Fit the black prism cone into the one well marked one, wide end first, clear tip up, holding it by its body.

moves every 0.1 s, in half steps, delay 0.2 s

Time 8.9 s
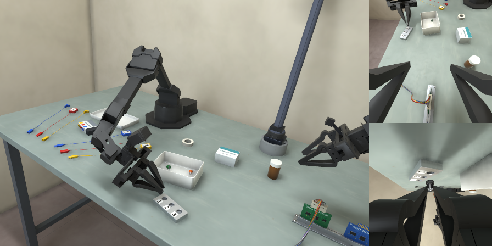C524 R495613388583549472532500595009 L577581385436572527547510588066

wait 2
R503496497
R504506500498500499500
R501514503498502499500
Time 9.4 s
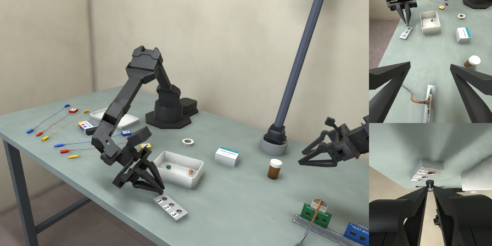C524 R495613388583549471533500594009 L577581385436572527547510588066

R497514501
R492510503
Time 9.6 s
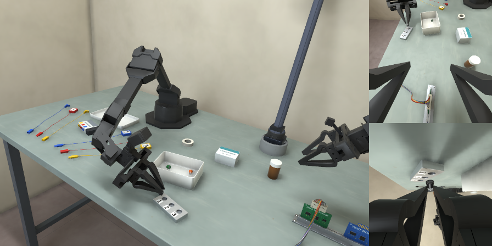C524 R495614388583549471533501595009 L577581385436572527547510588066

R487504506498500499500
R484500509500500500500
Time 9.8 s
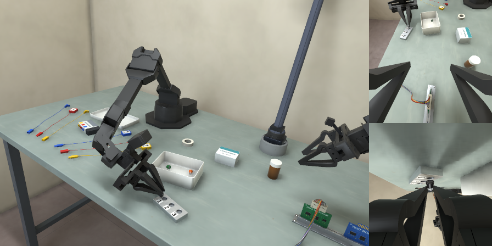C524 R495617389583549471533500594009 L577581385436572527547510588066

R479502509
hold
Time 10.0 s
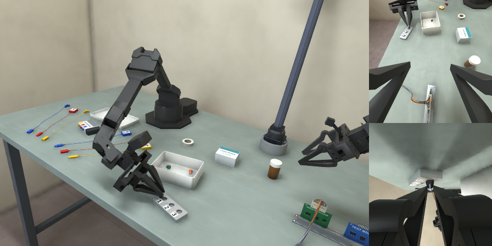C524 R495617389583548471533501595009 L577581385436572527547510588066

hold
hold
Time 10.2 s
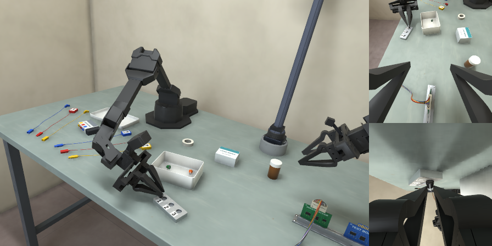C524 R495617389583548471532500595009 L577581385436572527547510588066

hold
R495468496497500503500
